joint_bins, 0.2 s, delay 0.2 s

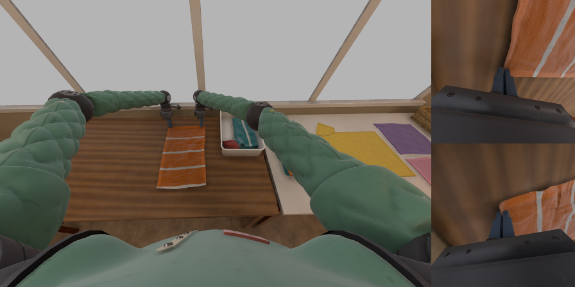R joints 69 -2 -94 37 91 -85 -52, 898 105 28, -31 -1 -95, -95 -3 31, 3. L joints 77 32 -110 58 103 -76 -65, 893 338 28, -30 -2 -95, -95 -3 30, 3. Torso joints 844. Base. Head 0 52. Camera 145 5 794, 61 0 -80, 0 -100 0

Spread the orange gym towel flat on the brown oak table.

128 130 128 132 126 133 130 2 129 128 125 129 129 133 128 1 129 128 128 128 128 128
